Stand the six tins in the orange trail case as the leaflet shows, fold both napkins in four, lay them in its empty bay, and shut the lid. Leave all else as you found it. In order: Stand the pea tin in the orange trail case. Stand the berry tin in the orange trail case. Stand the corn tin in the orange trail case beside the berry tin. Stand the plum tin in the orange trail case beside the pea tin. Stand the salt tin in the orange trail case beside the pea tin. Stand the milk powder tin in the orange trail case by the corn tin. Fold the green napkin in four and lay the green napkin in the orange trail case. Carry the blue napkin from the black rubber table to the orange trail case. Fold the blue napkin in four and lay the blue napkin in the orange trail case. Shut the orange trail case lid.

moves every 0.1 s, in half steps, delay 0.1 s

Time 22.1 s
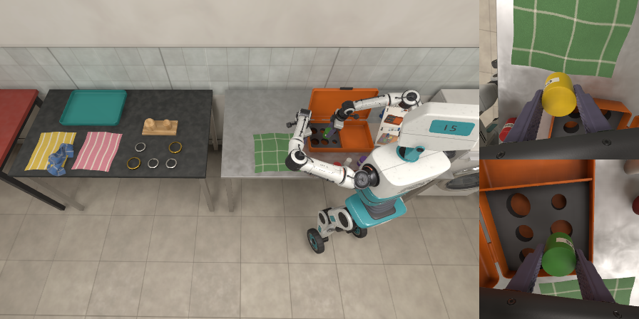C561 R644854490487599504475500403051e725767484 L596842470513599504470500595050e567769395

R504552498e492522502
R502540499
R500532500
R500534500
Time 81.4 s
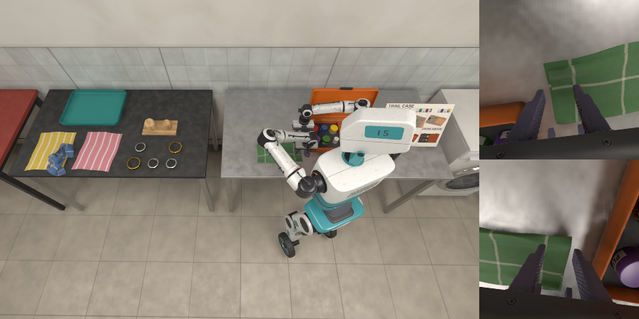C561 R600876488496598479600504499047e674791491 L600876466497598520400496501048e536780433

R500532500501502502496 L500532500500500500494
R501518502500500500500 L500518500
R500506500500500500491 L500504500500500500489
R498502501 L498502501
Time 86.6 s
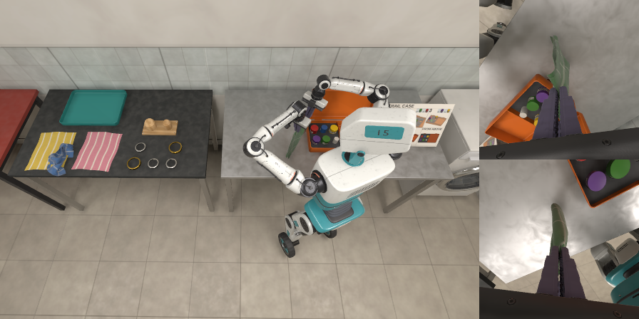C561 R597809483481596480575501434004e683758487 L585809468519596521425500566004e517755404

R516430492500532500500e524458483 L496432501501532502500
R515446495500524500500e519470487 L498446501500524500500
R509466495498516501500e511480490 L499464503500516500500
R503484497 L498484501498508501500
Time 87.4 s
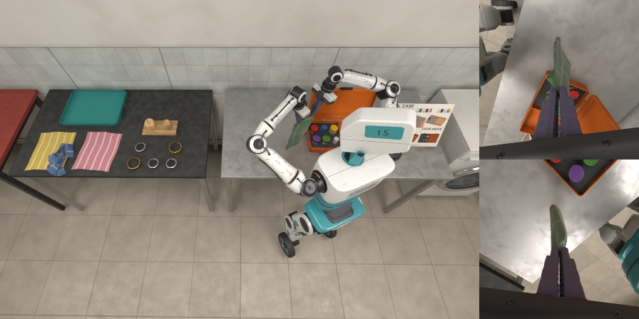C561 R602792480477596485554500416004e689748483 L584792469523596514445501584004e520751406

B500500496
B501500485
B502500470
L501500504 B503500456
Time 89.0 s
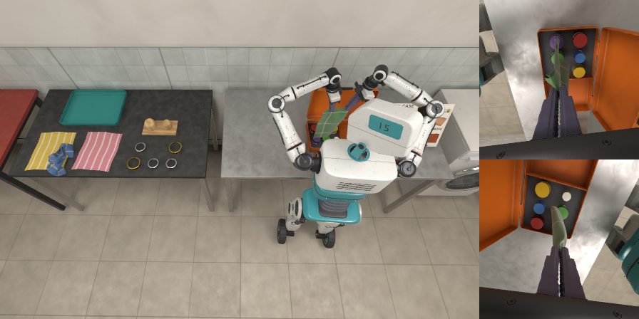C561 R654792490472596498508500400004e732748451 L633792489527596501493501600004e547751465

L497500500
hold
R500500500
hold
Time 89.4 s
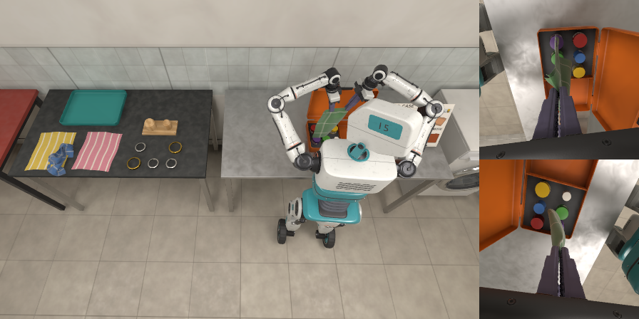C561 R653792491473596498508500400004e731748451 L632792489527596502492501600004e546751464

hold
hold
hold
hold
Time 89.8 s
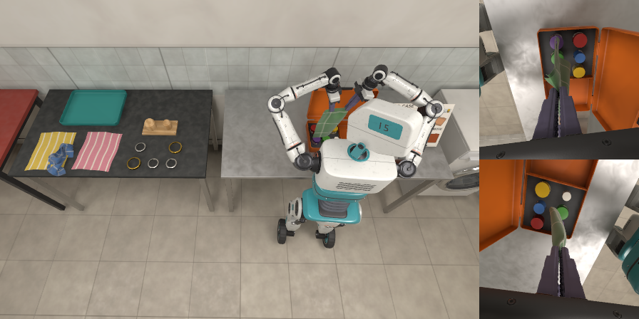C561 R653792491473596498508500400004e731748451 L632792489527596502493501600004e546751464

hold
hold
R516502488500504500500 L516500491500504500500
R535502472500508500500 L536502478500508500500
R560502457500510500500 L559504464500510500500
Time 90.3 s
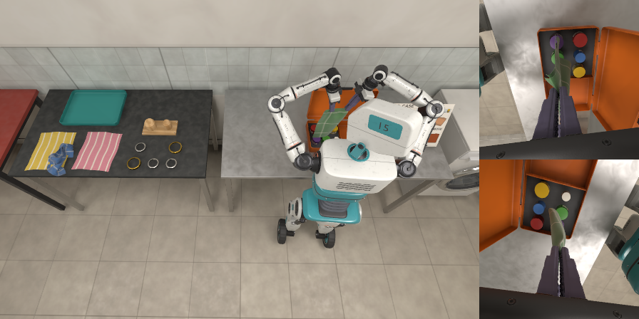C561 R655793489473596498506500400004e735749449 L634792488528596501494501600004e549751465

R574504443500514500500e577506446 L574506453501514501500
R584506435499516499500e582510434 L582506450501516501500
R587506432499518499500e579518429 L585504447500516500500
R585506434499518499500e575524425 L587506447500518500500
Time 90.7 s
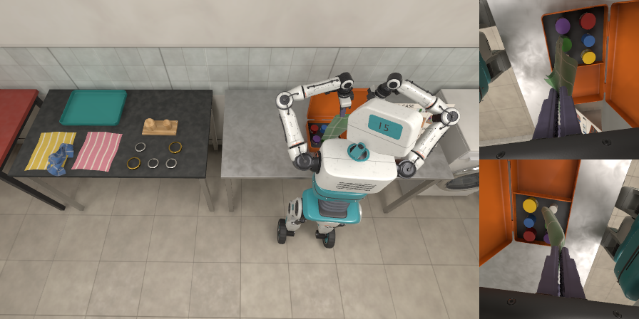C561 R669793478473596501497500400004e749750439 L648793479527596499504500600004e559748468

R585506434499516499500e569528422 L586506445500518500500
R588506434499516499500e562534418 L586506445500518500500
R588506434497518497500 L586510448500518500500
R587512435497518497500 L588518452500516500500e585498495
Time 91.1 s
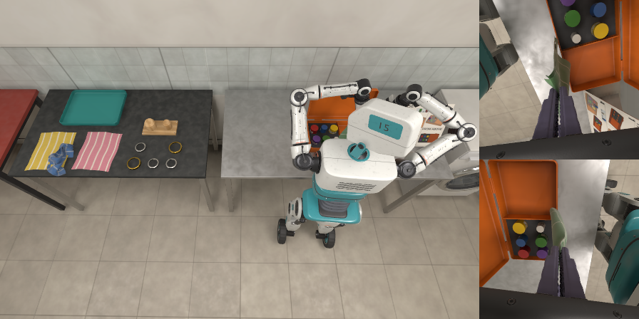C561 R688795463473596505483501401004e765757421 L667795467525597496517500599004e576745469

R587524444499516499500 L584526460500516500500e579502492
R581544465500514497500 L573536481503512497500e566510495
R571558496503510497500 L559546509505506497500
R541552544508498497500 L538548544511496496500
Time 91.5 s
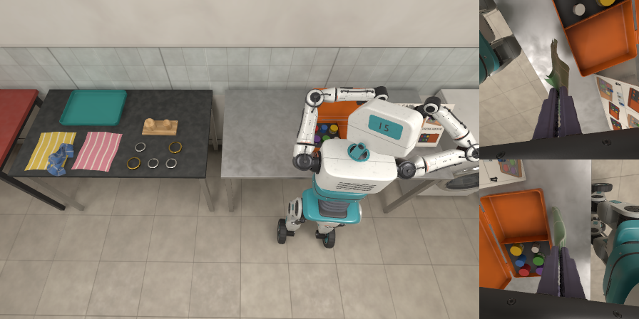C561 R707801452475596509471501404004e774770402 L685800458525597493528499596004e594746468

R514538587515486495500 L519546573517490496500
R500530609519482493500 L500540594518486495500
R494528612519482493500e487482550 L492536605519482493500e481506510
R493534611521484494500e487486548 L492538602521484494500
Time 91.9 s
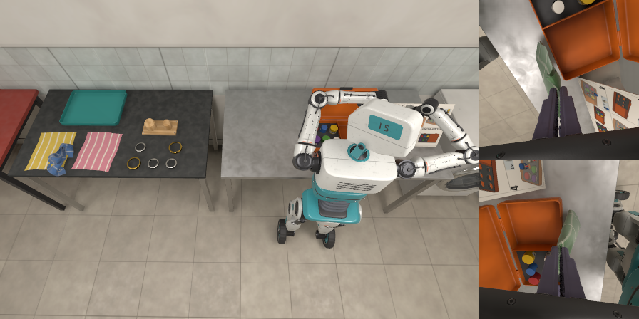C561 R712810467476596516478511403004e774773404 L691810472527596505523489597004e598750469

R495540608520486496500e489498546 L494542597520486496500
R499548603518488497500e488504543 L497550594517488499500
R500556602517490499500e488506540 L498556592517490499500
R500558599517492499500e487510542 L500558588515490498500
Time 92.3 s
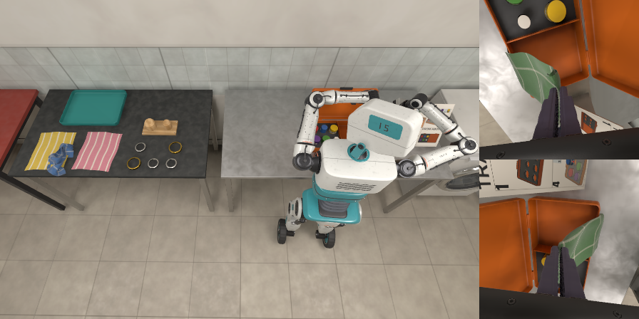C561 R711819490477594526489524404004e772772414 L690820494528594521512475596004e596753471

R499560598517492499500e486514543 L501558584515490498500
R500558594517492499500e484516542 L501556581514492499500
R501554586517492499500e483516541 L502552574514494499500
R498540568514494499500 L499540558511494499500
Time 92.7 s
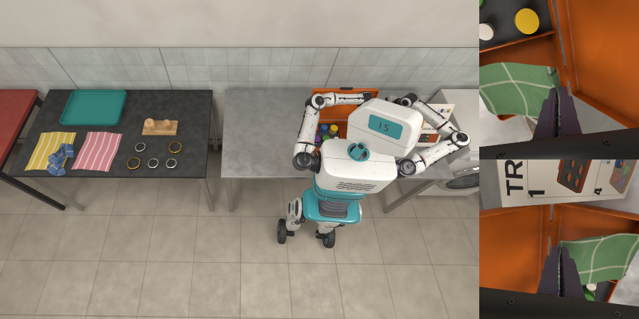C561 R712832510476591534495534406004e768775424 L690832512527591532505465594004e599761473

R497528548511496499500 L501528538507496498500
R497512527 L501514520504498498500
R498504509
hold
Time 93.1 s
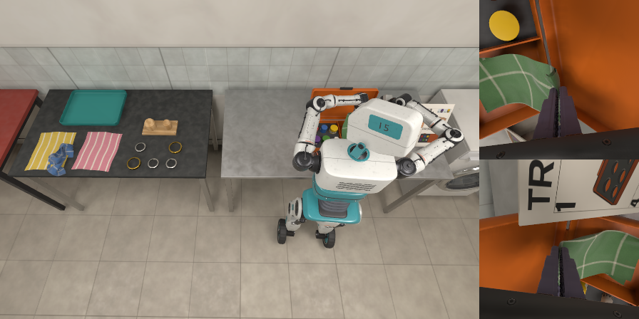C561 R712839521475588539499540409004e766777429 L690839521527588538502460592004e601766474

hold
hold
hold
hold
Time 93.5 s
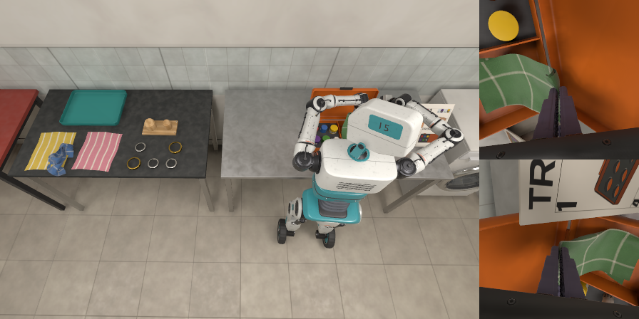C561 R712839521475588540498541409004e766777429 L690839521527588538502460591004e601765474

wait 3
R498516493 L495516493
R495536485 L493536483
R492556466497500500500 L494556465497500500500
R493566448492500501500 L494566447492500501500
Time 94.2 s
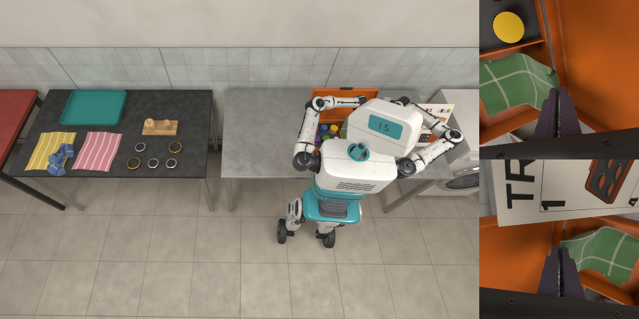C561 R711844519475588540498541409004e767778428 L689844519527588538502460592004e600767475

R494566428486500501500 L494568428486500501500e496518504
R497564419482500500500 L497562419483500501500e500516503
R498562421477500501500 L498560421477500501500e502526504
R499562429475500502500e501506499 L499562429473500500500e500536506
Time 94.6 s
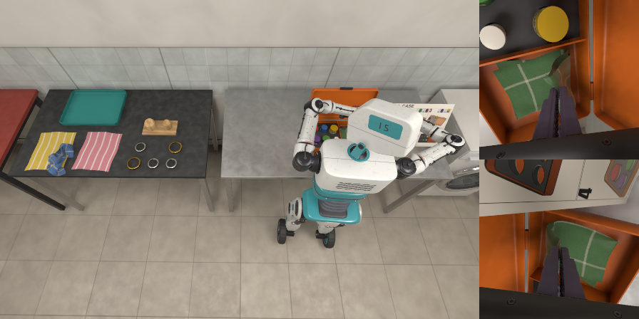C561 R710860501475593528498528404004e770783423 L688860501526593526502472596004e600772476

R499562441470500500500 L499562441473500500500
R498556451473500500500 L498558451473502500500
R499548462482500500500 L499548462482502500500
R498540472 L500538473492500501500
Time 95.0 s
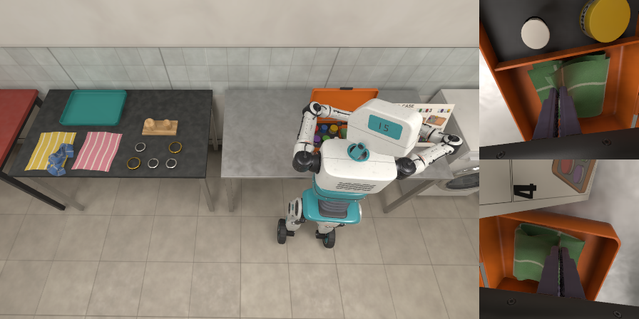C561 R709873490474596510498510401004e769785425 L688873490526596509502490599004e600782477

R500534479497500500500 L500532479
R502528483497500500522 L499528483500500500522
R499516489 L501516487
R498504490 L501504490
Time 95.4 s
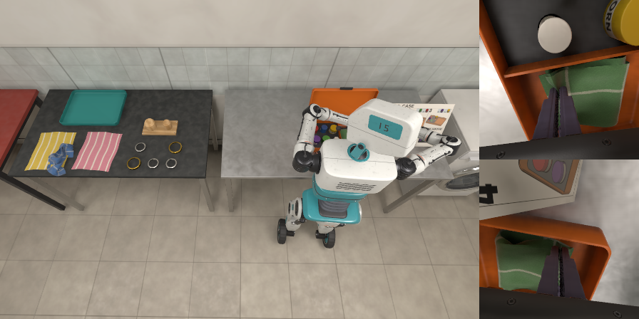C561 R710878486474596509498508400004e769787424 L688878486526596508502491600004e601784477

R499498489 L499498489
R501498490 L498498490
R501498490 L498498493e500492500
R499494492 L499496492e504488498
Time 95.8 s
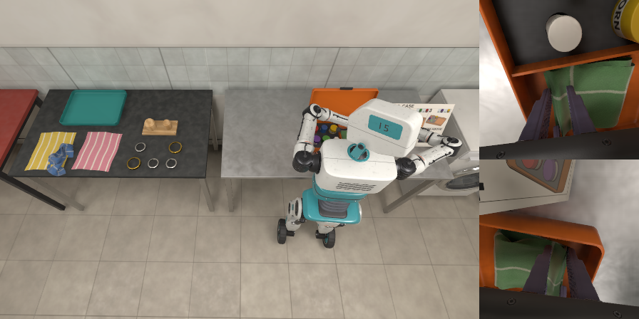C561 R709878484474596509498508400026e770787423 L688878484526596508502491600026e601784477

R500484494e505494491 L501484493
R503470497 L497470497
R504448501 L496448502
R506436500 L494436500
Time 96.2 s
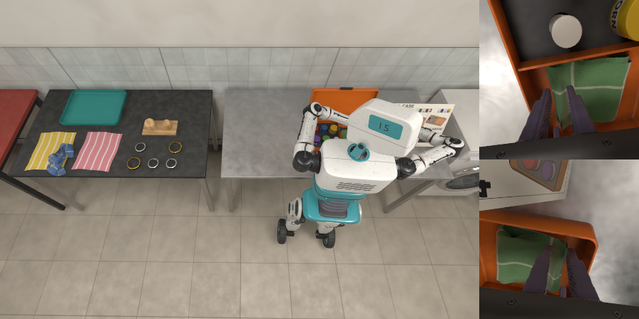C561 R710873483474596509498508400026e771786421 L687873483526596508502491600026e600780477

R509430505 L493430505
R510436509 L489436509
R509452511500500500500 L489452512
R508468509 L492468509
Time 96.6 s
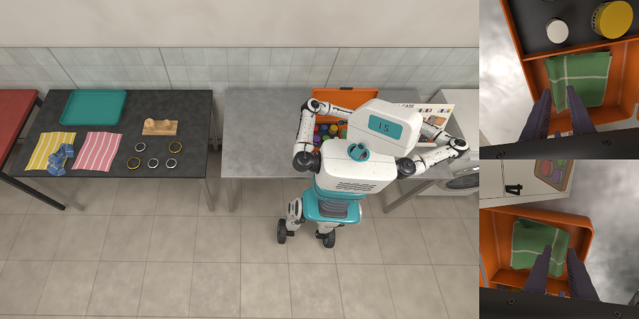C561 R712859484474596509498509400026e772782418 L685859485526596508502491600026e596773477

R505484507 L496484504
L499496501
hold
hold
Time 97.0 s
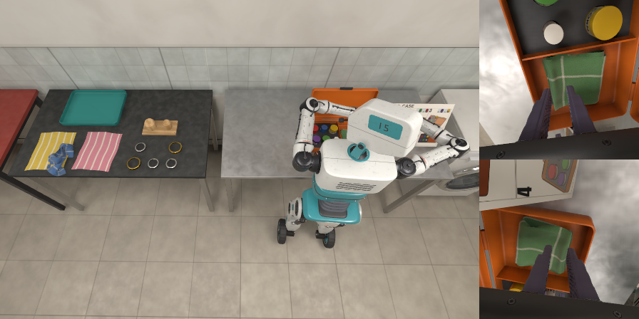C561 R712856485474596509498509400026e772781418 L685856486526596508502491600026e594771477

R497498497500506500500 L489498501499496501500
R493494499499512499505 L476494503497490500504e483486501
R487490499496520499500 L463490505497486500500e472482502
R484486497496528499509 L455488506496484502508e465480501
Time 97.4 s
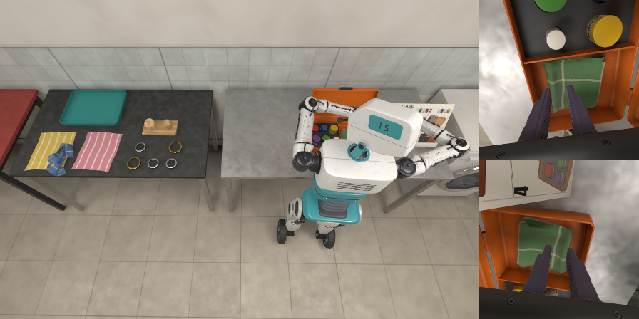C561 R711855485475596510491508401026e772781418 L681855486525596508498492600026e593770477

R483484495496532499500 L448486507495482503500
R481484497496534499503e495482509 L444482506496480504512
R480484498496534499500e494484513 L438482507496478504500
R481482497496534499504e491490516 L435482507495476503516
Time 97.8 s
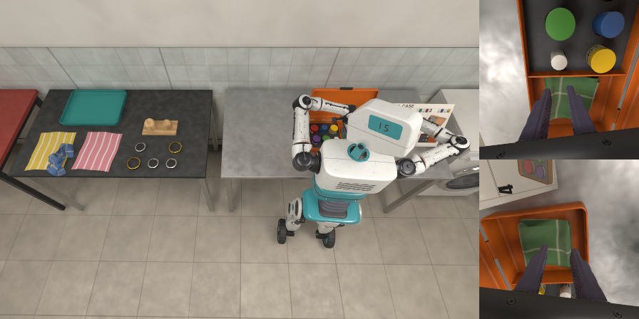C561 R707852484479597512467505406038e771779419 L669852487522597509483495598030e584766478

R481484494494534498500e491486516 L434482505495476503500
R481484497494534498504 L434484505495478503503
R481484497496534499500 L437482508495478503500
R481484497496534499503 L441482506496478504503
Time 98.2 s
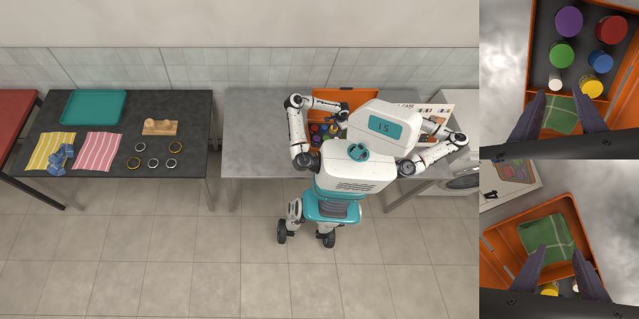C561 R703848484484598514444502417046e769776423 L655848489519598509466498594045e572762476

R483484495496532499500 L448486505496482504500
R483484495496528499500 L455488506496484502500e467486489
R486488498496522499500 L463490505497486503500
R491494498497516500500 L475494502499492501500
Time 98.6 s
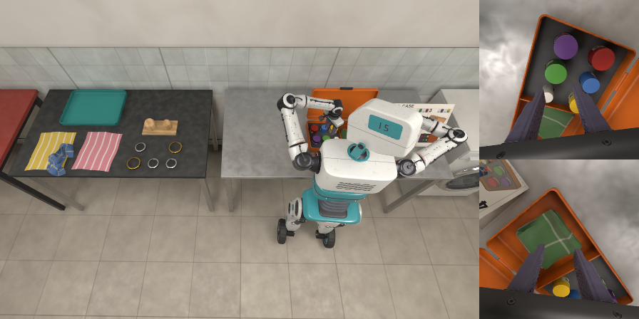C561 R699844483488598514426501432049e767773427 L644844490516598509453500588048e562759474

R499498499 L486498501499496501500
R500498500
hold
hold
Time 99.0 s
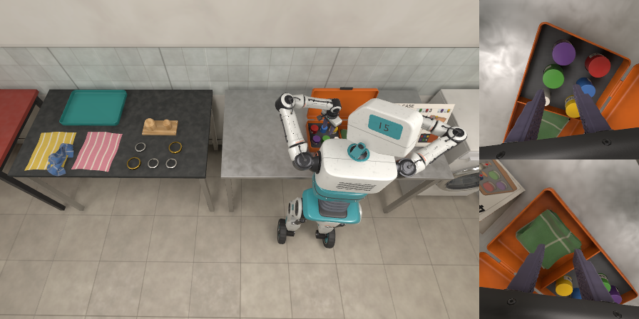C561 R699844483489598514423500436049e766772428 L641844490515598509451500587048e559758473

B500500501
B497500506
B491500515
B484500526
R499498499 B478499537
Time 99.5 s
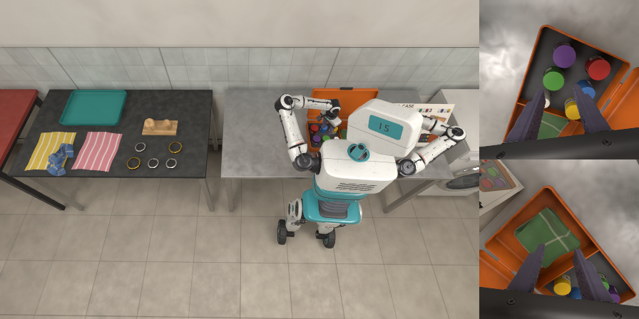C561 R697844483488598513424500435049e765772429 L639844489515599509449500586048e558758470

R497500500 B472499547
L499500499 B467498555
B463498562
R499498498 L499498498 B460498568
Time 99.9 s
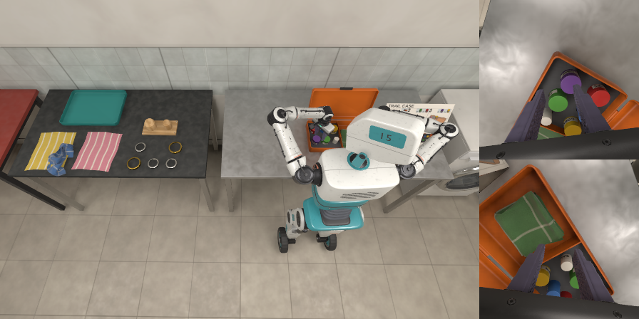C561 R680844477486598511436500423049e754772436 L622844474513599511436500577048e543758437

B457497573
B455496576
B454496578
B454497578
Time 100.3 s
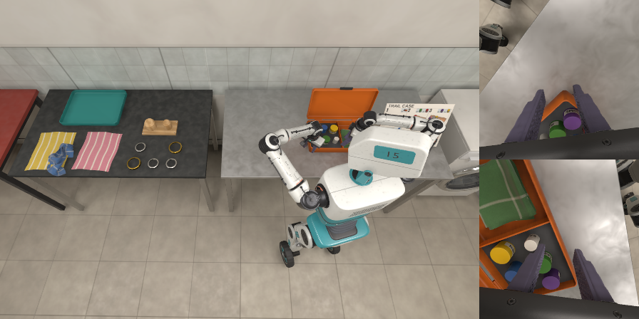C561 R660844467485598508452500412049e743772441 L604844452511598513422500563048e535758406

L500500500500498500500 B455497577
B457497573
B460497568
B463498562
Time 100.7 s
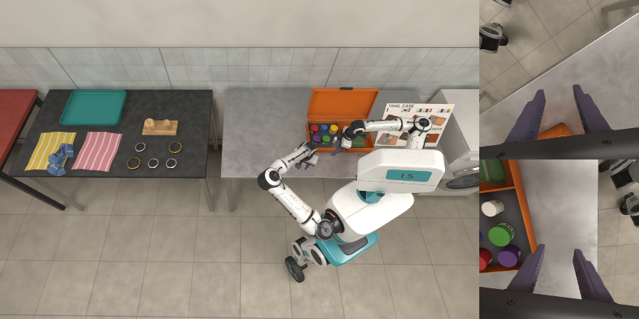C561 R641844450483598505474500403049e727772444 L590844423508598516409500542048e533758361

B468498556
B473499547
B478499538
R502502502 B484500527
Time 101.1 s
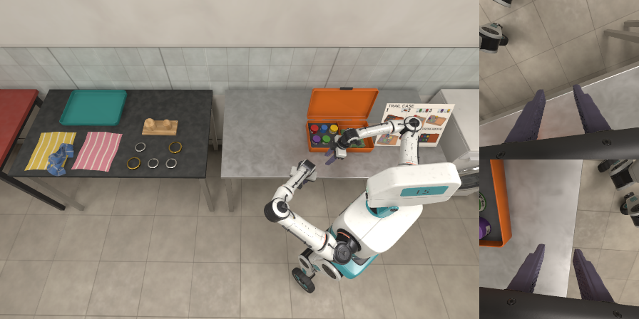C561 R630844435483598502491500400049e716772444 L584844399505598517403500526048e539758329

L502500502 B490500516
R502500502 L502502504500502500500 B496500506
hold
hold
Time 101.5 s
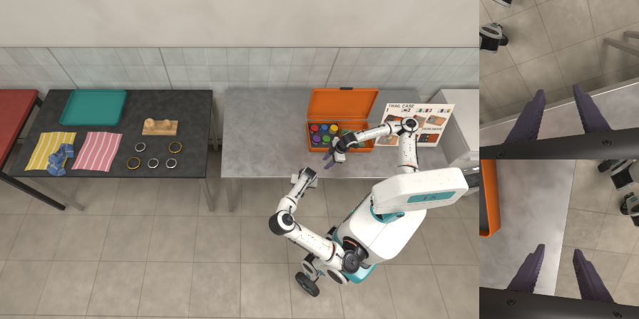C561 R627844429482598501497500400049e713772443 L584844391504598517402500521048e542758319

hold
R500500500
hold
hold
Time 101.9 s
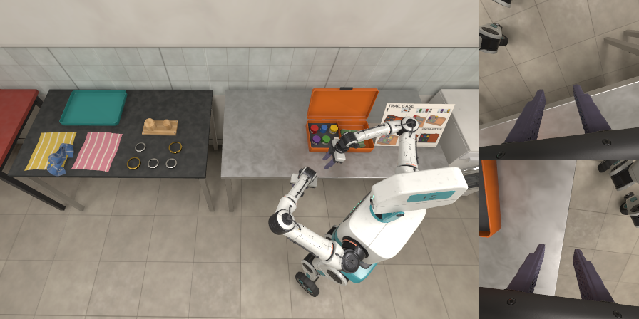C561 R627844430482598501497500400049e713772444 L583844392504598517402500521048e542758319

hold
B504500505
B510500512
B517500520
B523501528
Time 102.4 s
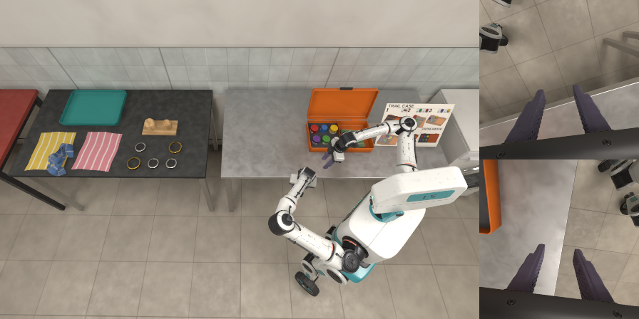C561 R623844431482598500499500400049e706772448 L580844392503598517402500519048e539758318

R498500500 B529501536
B535501544
L498500500 B540502550
B545503556
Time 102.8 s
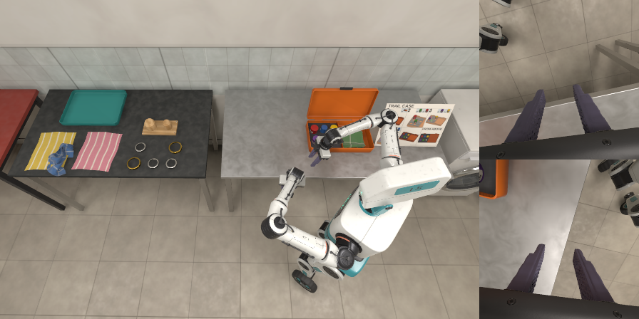C561 R604844434482598499509500400049e687772459 L565844392501598518400500509048e533758314

R496500499 B550503562
L498502498 B554503567
L498502499 B557503571
B560504575
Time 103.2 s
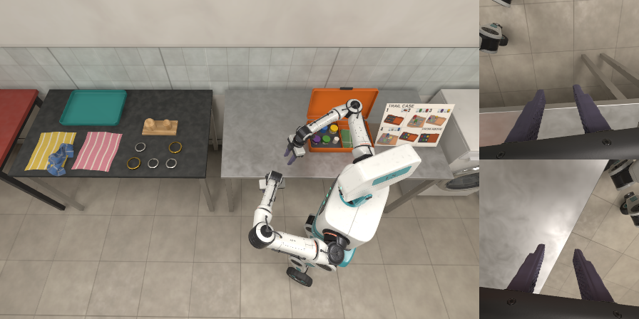C561 R566844436483598495527500404049e644772476 L537844387498598518400500490048e520758305

B562505578
R499500497 B564505580
B565505581
B566505582
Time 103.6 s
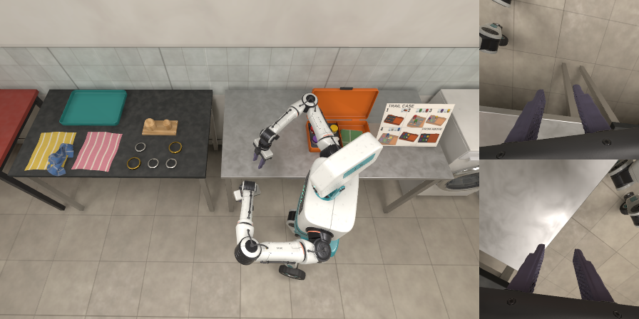C561 R520844429485598491549500413049e586772485 L503844374494598517406500467048e506758289

B565505581
L500500497 B564505580
B563504578
B561504576
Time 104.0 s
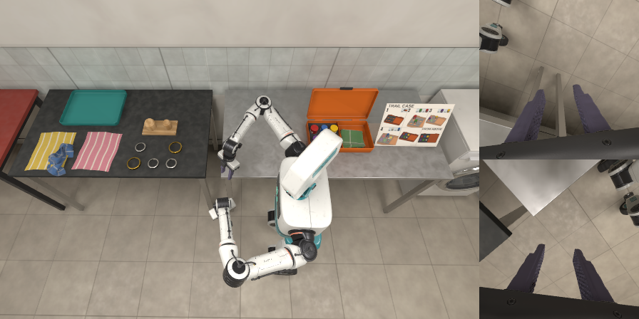C561 R475844409488598488569500428049e525772480 L472844351490598515417500445048e496758271

B557504572
B554504567
B550503562
L501500502 B546502557
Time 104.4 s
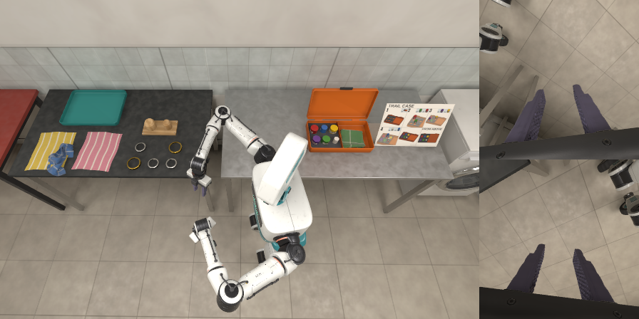C561 R441844382491598485584500445049e473772463 L450844325487598512431500428048e491758252

R501500502 B541502551
B535501545
B529501537
B524501530
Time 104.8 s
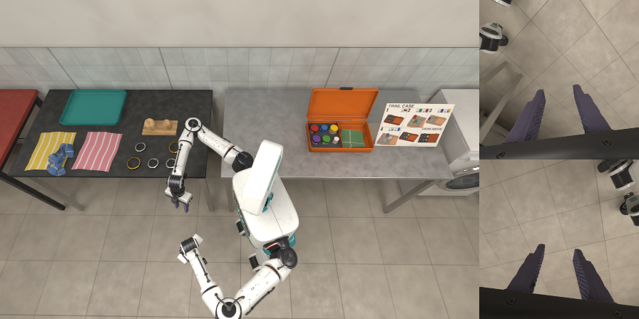C561 R419844359493598484591500459049e439772444 L438844304486598510443500418048e490758239

L501498502 B518500522
R501500502 B511500514
B505500505
B503500499
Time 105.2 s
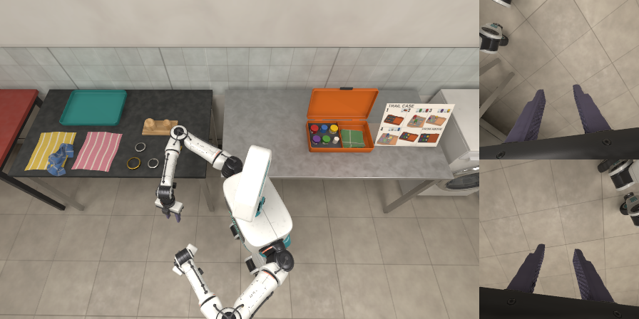C561 R411844348494598484594500466049e425772433 L434844294485598509450500414048e491758232

L501500502 B506500496
R498500501 B511500493
B517500490
B522499487
